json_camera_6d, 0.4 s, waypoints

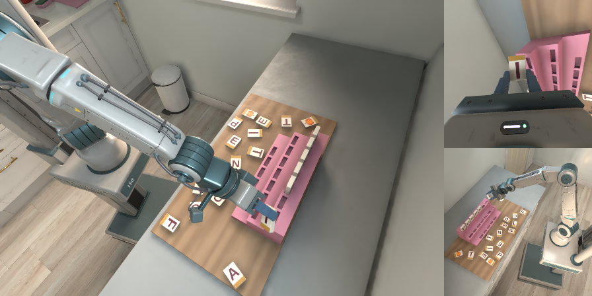R 100 144 534, 70 55 45, -44 -16 88, 35. Base. Camera 718, -11 -55 -83
{"arm": {"position": [0.100, 0.144, 0.534], "rotation": [-0.559, 0.819, -0.133, -0.439, -0.156, 0.885], "gripper": 0.035}, "base": [0.000, 0.000, 0.000]}

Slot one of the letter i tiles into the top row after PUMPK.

{"arm": {"position": [0.124, 0.111, 0.540], "rotation": [-0.583, 0.622, 0.522, 0.115, -0.573, 0.812], "gripper": 0.026}, "base": [0.000, 0.000, 0.000]}
